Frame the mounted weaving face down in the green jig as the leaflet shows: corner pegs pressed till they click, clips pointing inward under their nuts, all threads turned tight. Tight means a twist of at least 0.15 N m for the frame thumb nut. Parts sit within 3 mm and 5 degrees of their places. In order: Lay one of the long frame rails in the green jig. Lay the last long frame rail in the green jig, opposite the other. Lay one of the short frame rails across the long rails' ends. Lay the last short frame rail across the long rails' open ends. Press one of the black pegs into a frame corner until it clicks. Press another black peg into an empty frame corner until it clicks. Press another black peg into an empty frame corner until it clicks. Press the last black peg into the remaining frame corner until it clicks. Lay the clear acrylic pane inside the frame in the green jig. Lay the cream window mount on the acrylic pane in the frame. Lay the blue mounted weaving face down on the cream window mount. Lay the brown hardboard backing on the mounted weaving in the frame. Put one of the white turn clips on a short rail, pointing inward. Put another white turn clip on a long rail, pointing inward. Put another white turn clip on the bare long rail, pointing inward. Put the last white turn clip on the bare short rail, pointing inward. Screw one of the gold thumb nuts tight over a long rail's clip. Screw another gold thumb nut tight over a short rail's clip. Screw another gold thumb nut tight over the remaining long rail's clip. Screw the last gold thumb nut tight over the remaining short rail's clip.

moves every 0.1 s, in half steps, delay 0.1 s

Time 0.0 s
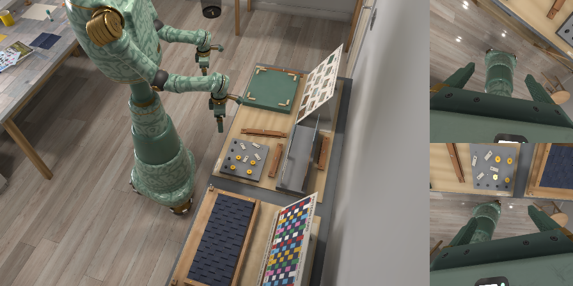C552 R483797508500600501497501400110e419761536 L464816606500600501498501400110e403769643

hold
R507484499 L499500516500494500500
R521462496 L499500538500486500500
R537440491e547472490 L496500572500474500500
R544428490e566454513 L495500602500462500500
R549416490e582432534 L495502622500456500500
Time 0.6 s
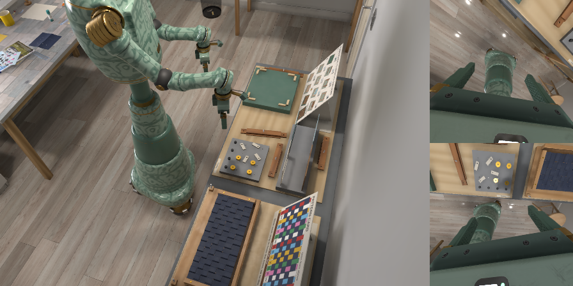C552 R489787506500600501497501400110e428756536 L463816619500600500515500401110e398770648

R554408491e589412541 L493502629500454500500
R558404490e586402530 L493500632500452500500
R559402489e579398514 L492500630500452500500
R559400486e568400497 L492502627501452501500
R559400486e559398486 L493502626501454501500
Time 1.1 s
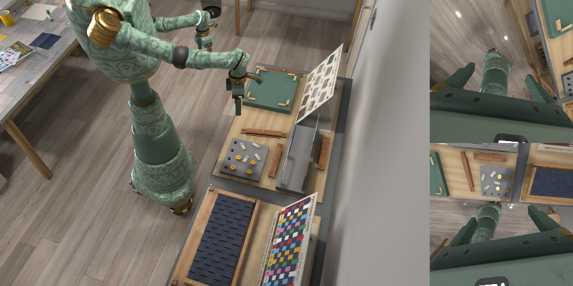C552 R505762503500600501497501400110e449731541 L462816653500600499556499417110e390771660

R554408486500500500500e547404476 L493500606501462501500
R551414489e538406470 L496500581500470500500
R545422489 L499500547500482500500
R540432489 L499498518
R525456491 L499498501503498500500
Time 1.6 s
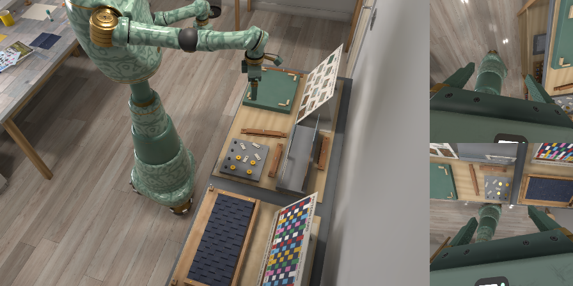C552 R518740499499600501497501400110e458708533 L461816671500600499573499432110e389770666

R510482496
hold
hold
hold
R500500500
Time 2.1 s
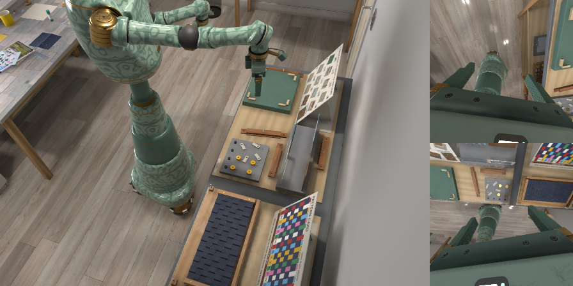C552 R519738499500600501497501400110e458706531 L461816671500600500573500432110e389770665

hold
B501501495
B502502488
B503504480
B504506472
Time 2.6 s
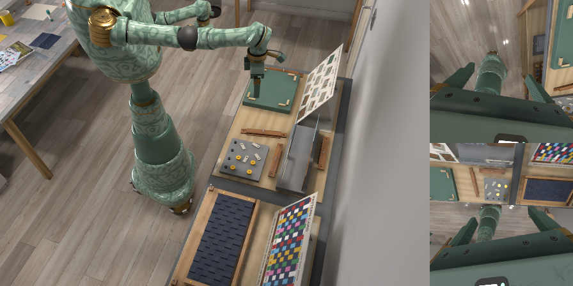C552 R517738495500600501494501400110e457706529 L464816669500600500571500430110e392770666

B505507464
B506508456
B507509449
B508511442
B509512436
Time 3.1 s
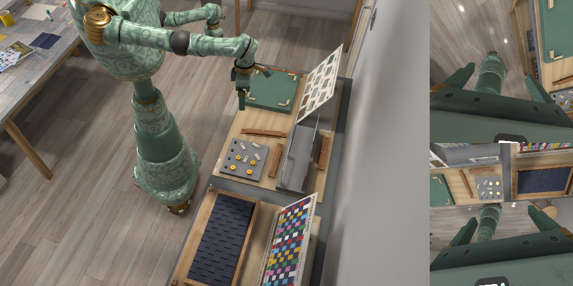C552 R502738478500600501477501403110e449706521 L479816658500600500558500419110e408770666

B511513431
B511514428
B512515422
B512515419
B513515415
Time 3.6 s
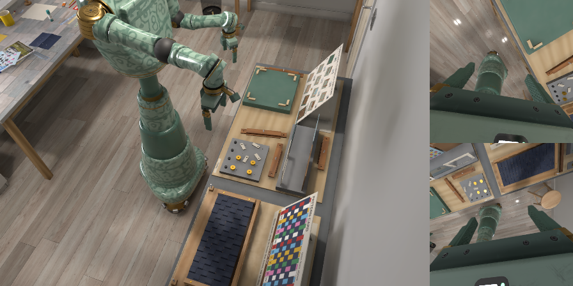C552 R473738455501600501452501412110e434706511 L500816635500600500534500406110e434770662

B513515415
B513516414
B513516415
B513516414
B512515417
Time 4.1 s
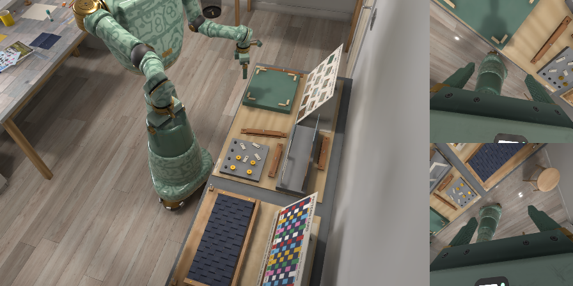C552 R434738440501600501427501431110e414706505 L515816603500600500504500400110e460770649

B512515418
B512515422
B511514425
B511513430
B510512436
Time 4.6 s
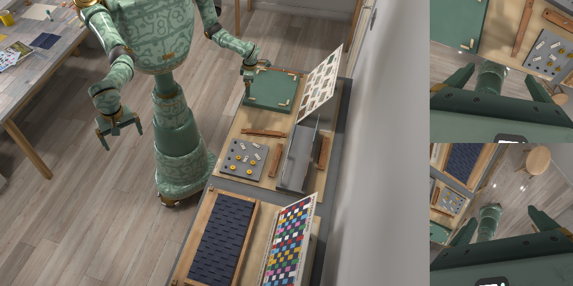C552 R396738437501600501411501454110e395706505 L519816571500600500476500403110e479770631

B508511442
B507510449
L500498503 B507509456
B506507463
B504505470
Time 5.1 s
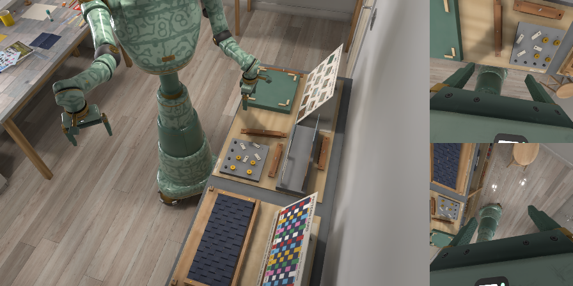C552 R372738441501600500404501471110e383706508 L517816551500600500459500409110e489770617

B503504479
B502503487
hold
hold
hold
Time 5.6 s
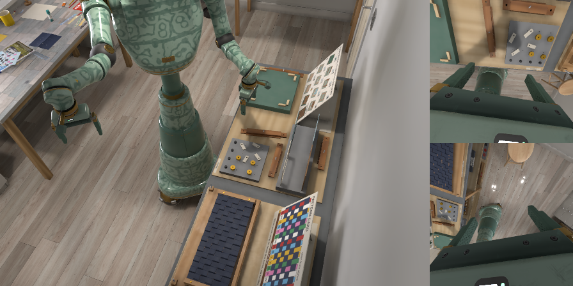C552 R366738443501600500403501475110e380706510 L516816546500600500455500411110e490770613

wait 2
R500506500e500506500 L500506500e500506500
R501516501e503516500 L500518500e500518500
R500530503e503530500 L500530500e500532500
R500540500e503540500 L499540501e500540500
R500550500e503546500 L499548501e501544501
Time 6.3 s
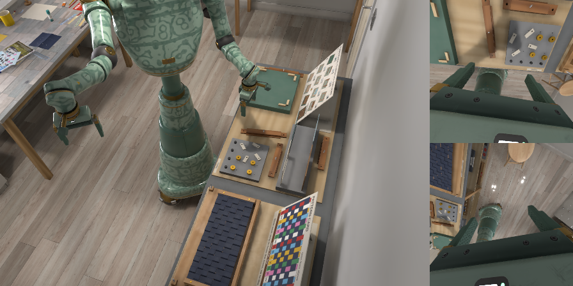C552 R367743443501600500403501475110e381712510 L516820546500600500455500411110e491776613

R500554500e503550500 L500554500e503544503
R499550501e503548500 L501550501e501544501
R500542500e501544499 L501544501e500544500
R500540500e501542499 L499540501e500544500
R499544501e501546499 L499544501e500544500
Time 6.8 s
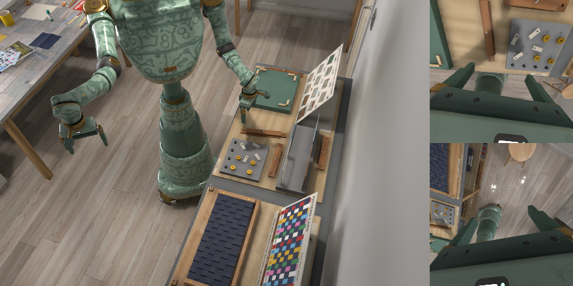C552 R367756442501600500403501475110e381724509 L516833546500600500455500411110e491788613

R499542501e503544500 L500542500e500542500
R501542501e504544499 L500542500e500542500
R501542501e504542499 L500540500e499544499
R500540500e503542497 L499540501e499544499
R499542501e503544497 L500544500e500544500
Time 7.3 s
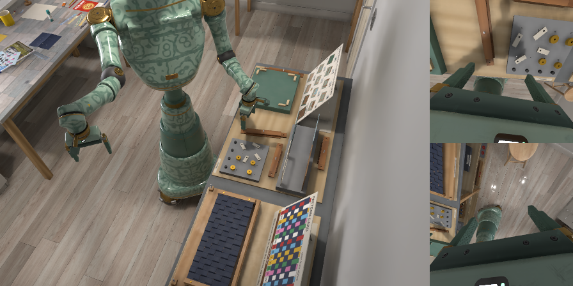C552 R367768442501600500403501475110e382735509 L516845546500600500455500411110e491799613

R499542501e503544497 L500542500e500544500
R500542500e504544499 L500540500e500544500
R500542500e503544497 L499542501e500544500
R499542501e506544497 L499542501e500542500
R500538503e506542497 L500538500e499542499
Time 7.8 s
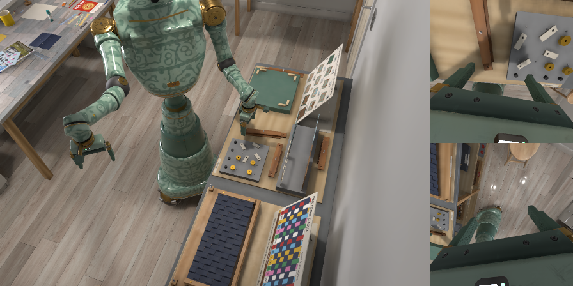C552 R366779442501600500403501475110e384747509 L516856546500600500455500411110e491810613

R500530503e507538496 L500532500e497542497
R501520501e504526496 L500520500e497534497
R500508500 Le499518499
hold
hold
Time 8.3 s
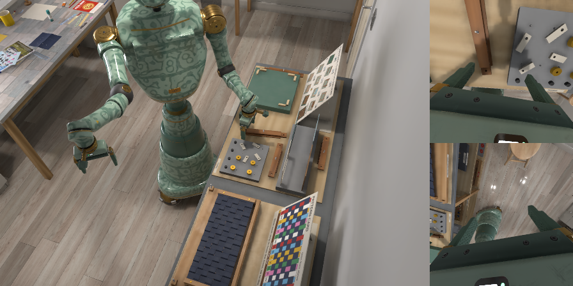C552 R367784442501600500403501475110e385753508 L516862546500600500455500411110e490817613

hold
hold
L516496507500494500489
L535492515500486500461
L561484527500476500500
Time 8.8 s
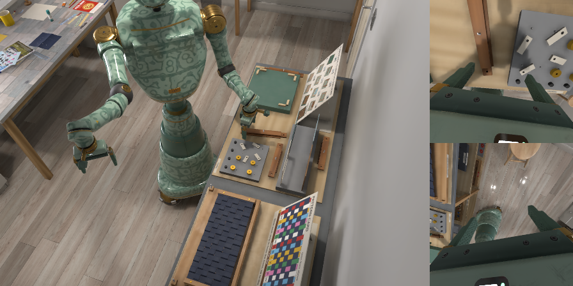C552 R366784442501600500403501475110e385753508 L519861547500600500459500409110e491817613

L579482534500470500460
L582496534500468500500
L572516530500472500460
L544528518501484499478
L517532508501494499500
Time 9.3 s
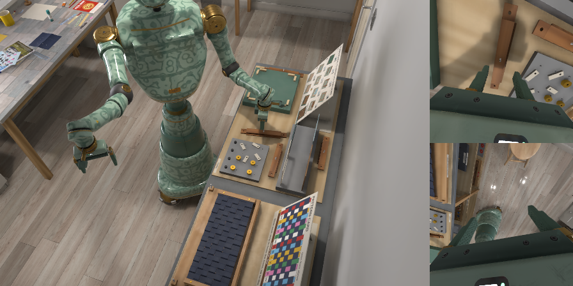C552 R367784442501600500403501475110e385753508 L537862555500600500482500402048e497815614

L503520503
L499508501
hold
hold
hold
hold
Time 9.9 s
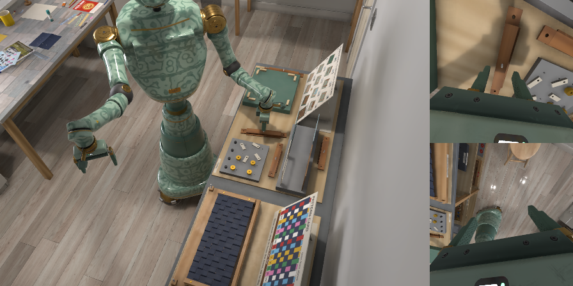C552 R366784442501600500403501475110e385753508 L538865555500600500482500402048e498815615

hold
L500510500
L500524500
L501544499499500499500
L501558499
L500552500
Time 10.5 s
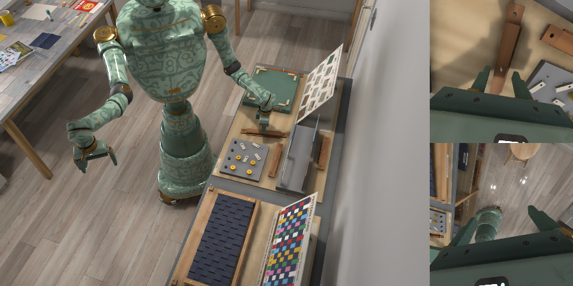C552 R366785442501600500403501475110e385753508 L538873555500600500482500402048e499815615

L500534500
L500516500
hold
L499500501
L499500501500500500472
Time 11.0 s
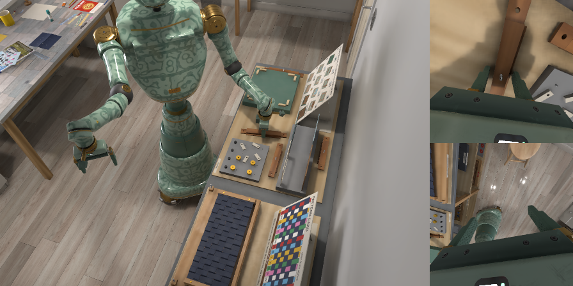C552 R366784442501600500403501475110e385753508 L538878554501600500482500402048e499815615

hold
hold
hold
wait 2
L500484500
L500464503
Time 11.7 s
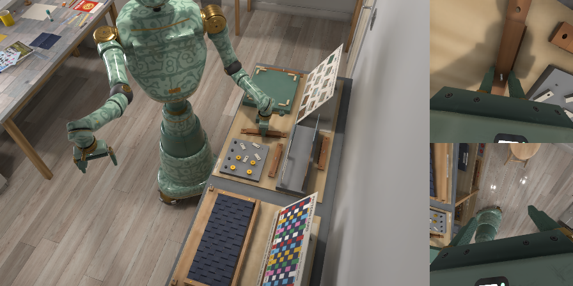C552 R366785442501600500403501475110e385753508 L538877554501600500482500402029e499815616

L500438511500494500500
L500422528500486500500
L499430561500472500500e470504533
L497452593501458501500e458502551
L495474613501448501500e448500561
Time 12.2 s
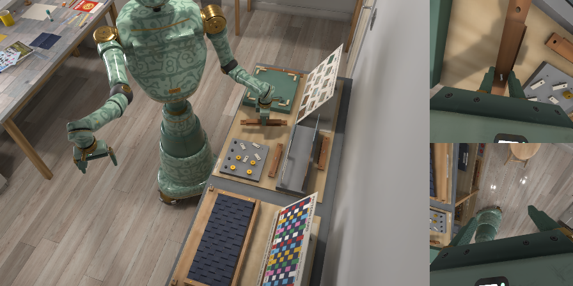C552 R366785442501600500403501475110e384753508 L537861566501600499501499400029e492816623

L495484619501444501500
L496488623501442501500
L497488624501442501500
L496488623501444501500
L496488623503444500500
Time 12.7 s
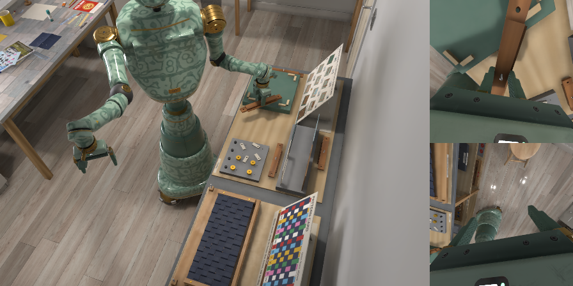C552 R366784442501600500403501475110e384753508 L536857597500600499550499413029e477813638

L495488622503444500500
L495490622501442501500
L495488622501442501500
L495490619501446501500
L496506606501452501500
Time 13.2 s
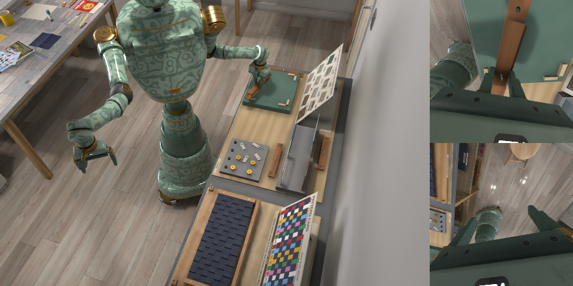C552 R366784442501600500403501475110e385753508 L535854629500600499586500449029e466807649

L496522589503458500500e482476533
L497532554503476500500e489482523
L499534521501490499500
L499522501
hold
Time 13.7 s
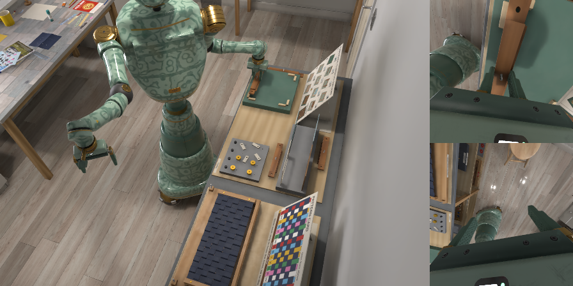C552 R366784442501600500403501475110e384753508 L535861641500600500595500468020e463804652

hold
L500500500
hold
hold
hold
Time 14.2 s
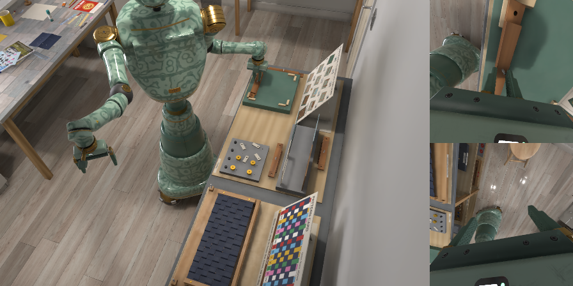C552 R366785442501600500403501475110e384753508 L535861641500600500595500468020e463804652

L500500500500500500528
hold
hold
hold
L500500500500500503500
L501502501504500510500
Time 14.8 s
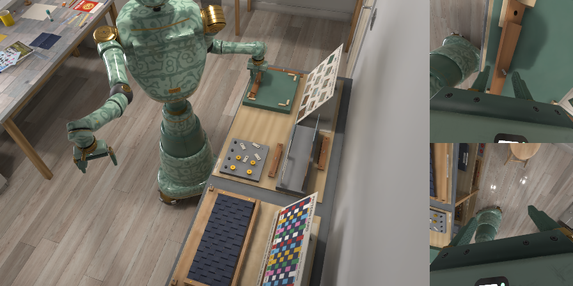C552 R366785442501600500403501475110e385753508 L535861641500600500595500468048e463805652

L503508500507500521500
L504514499511500534500
L504516499514500540500
L500520500511500528500
L496520501506500514500
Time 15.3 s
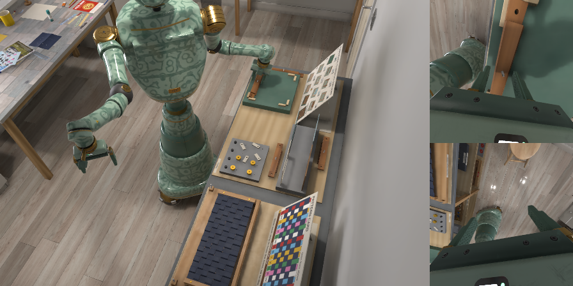C552 R367784442501600500403501475110e384753508 L535864641476597509591526469048e479806653

hold
L497502500500500500472
hold
hold
hold
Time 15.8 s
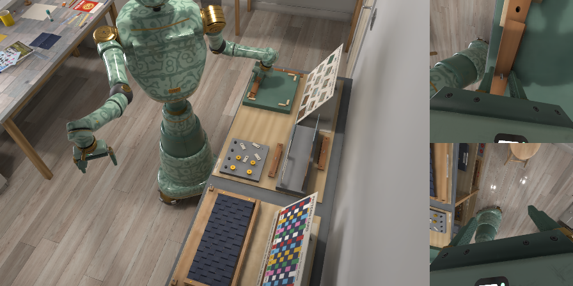C552 R366784442501600500403501475110e384753508 L535867641472596510591529470030e480806652

L499500501
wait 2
L500490500499500496500
L500480500496500490500
L500476500490500476500
L503476500487502465500
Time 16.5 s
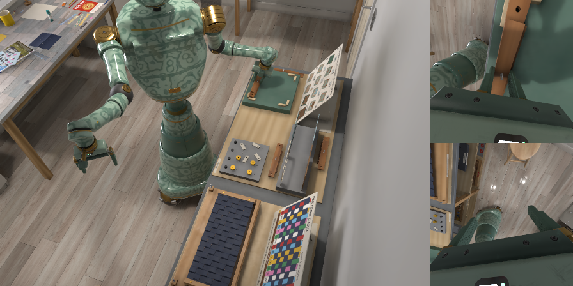C552 R367784442501600500403501475110e385753508 L535864641477597508592524469029e475806653

L503480500489502463500
L503486500493502473500
L501492501497500486500
L501498501499500496500
L500500500
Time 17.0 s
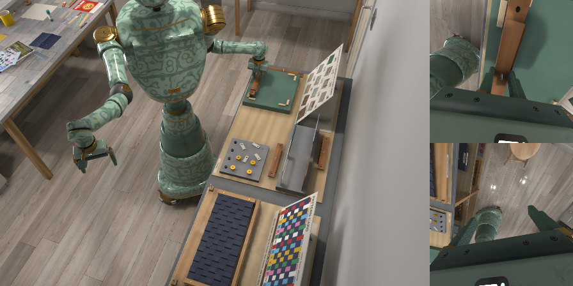C552 R366785442501600500403501475110e384753508 L535860641500600501594500467029e463804653

hold
hold
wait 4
Le501496507
Le507482530
Le513466549
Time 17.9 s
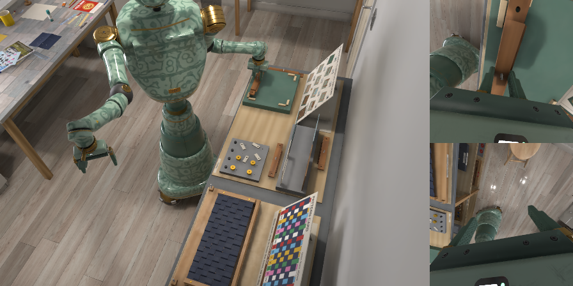C552 R366785442501600500403501475110e384753508 L535861641500600501594500467029e464803656

Le517458557
L500502503499500499500e516464547
L501508501501498493500e499482521
L501514501504498490500
L500518500
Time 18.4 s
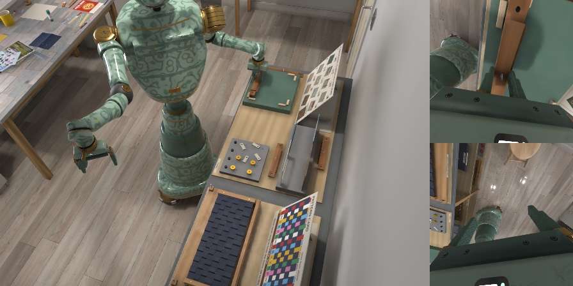C552 R366784442501600500403501475110e384753508 L536862641504600502594497467029e465797664

L500518500
L500516500
L499512499
L497506497
L497502497
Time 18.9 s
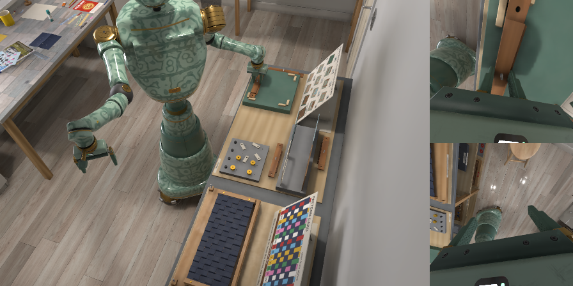C552 R366784442501600500403501475110e384753508 L535866641505600503594496467029e465798662

L497504497
L497508500497500500500
L497510503494500500500
L497508503496500501500
L497504503496500501500
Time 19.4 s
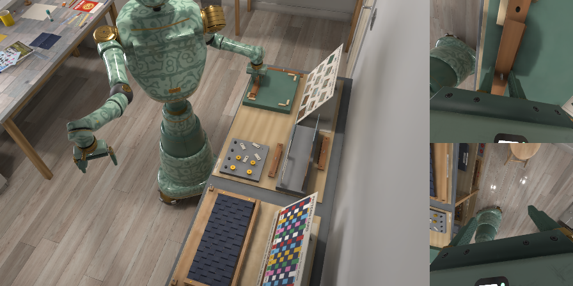C552 R366785442501600500403501475110e384753508 L535868641505600500594496467029e464798662

L499504501
hold
hold
hold
L499502501501500501515
hold
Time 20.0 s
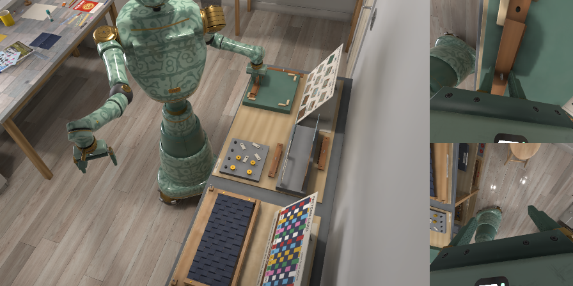C552 R366785442501600500403501475110e384753508 L535868641505600499594495467030e464798662

hold
hold
L500494500
L500480500
L504462504500504500500
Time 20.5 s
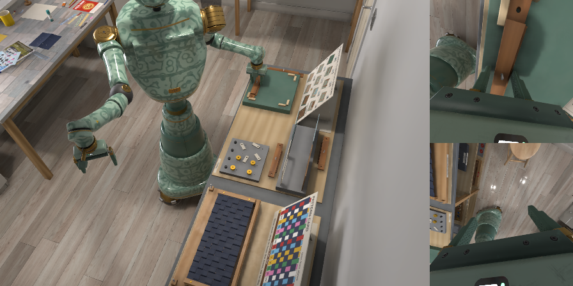C552 R366785442501600500403501475110e384753508 L535867641504600500594496467044e465797662

L517444514500516500500
L531440525500530500500
L550462538501548501500
L562486548501562501500e562476528
L567498552501568501500e564482518
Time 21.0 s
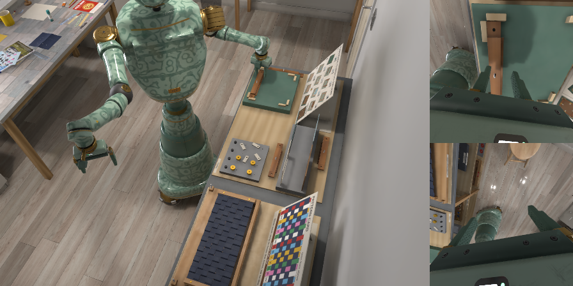C552 R366785442501600500403501475110e384753508 L545857648503600499578497438044e475790671

L565498551501568501503e562482514
L567496552501570501500e562482511
L567496552501570501500
L567496552503570500500
L567496552503568500500
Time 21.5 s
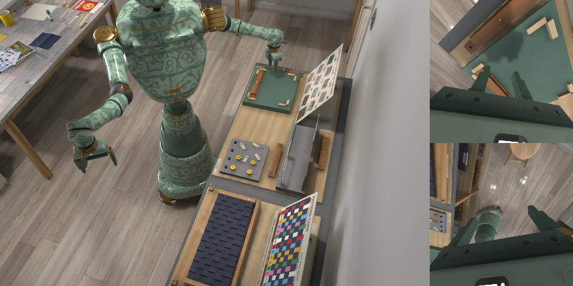C552 R366784442501600500403501475110e384753508 L562856662501600499526499403047e491785673

L567496552501568501500
L564502549500566500500
L557520545500560500500
L544536535501548499500
L523540520503526500500
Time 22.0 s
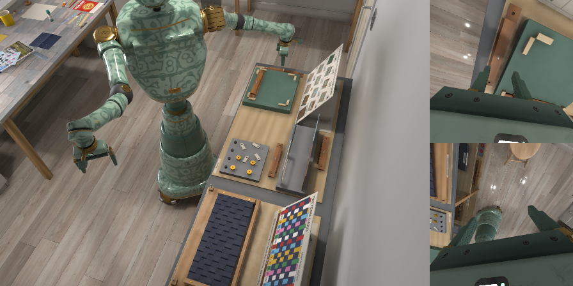C552 R367784442501600500403501475110e384753508 L578860673500600499471499404047e509783669

L506534506
L500520500
hold
L499500501
hold
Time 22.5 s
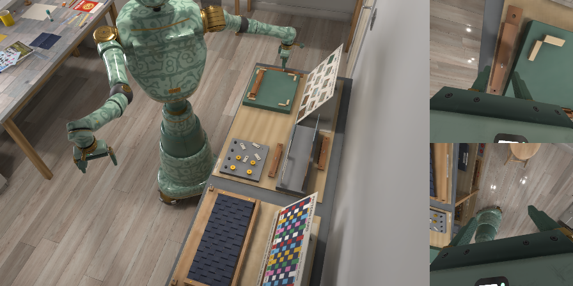C552 R366784442501600500403501475110e384753508 L579864674499600500468500405047e511785666

hold
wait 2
L500512500499500499497
L500526500499500499495
L501544501
L501556501501502499500
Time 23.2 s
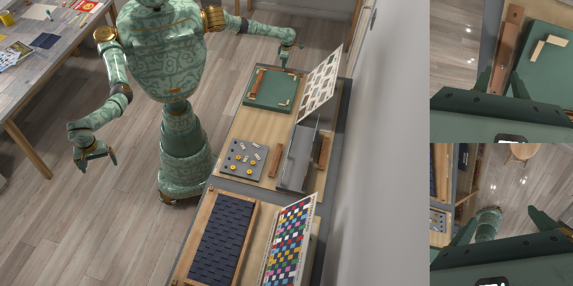C552 R366784442501600500403501475110e384753508 L579868674500600500468500405042e512787663

L501550501
L500534500501500499500
L500516500
hold
hold
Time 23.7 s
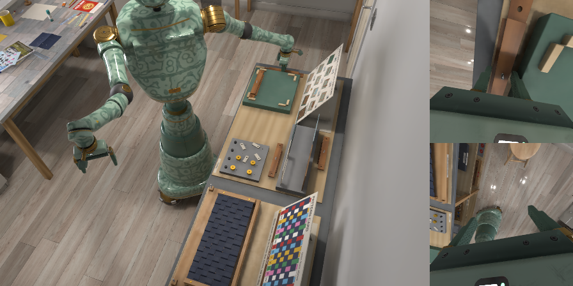C552 R366784442501600500403501475110e384753508 L579877675501600500468500405042e516789658

L500500500500500500478
hold
hold
hold
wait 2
L499482501
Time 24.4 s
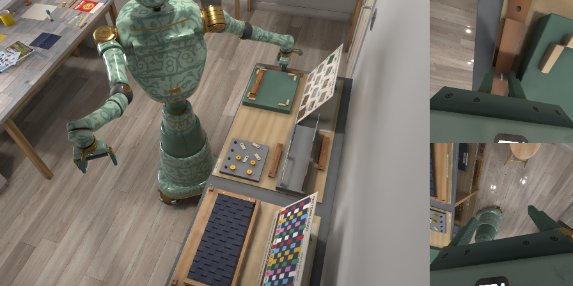C552 R366784442501600500403501475110e384753508 L579878674501600500468500405029e516789658

L500460500
L500430497500494500500
L499410487500486500500e466478542
L499410465499468501500
L498426442499448501500
